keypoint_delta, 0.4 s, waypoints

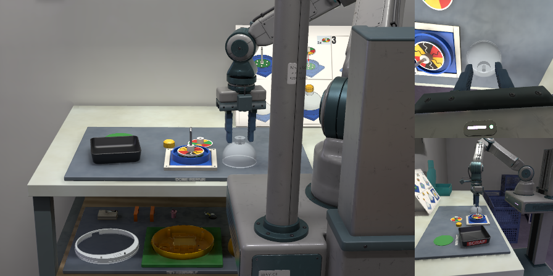R 83 551 1564, 0 100 0, 98 0 19, 42. Base. Camera 627, 0 33 94, 100 -1 0

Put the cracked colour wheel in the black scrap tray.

R486454500499500501499500501 B499500500
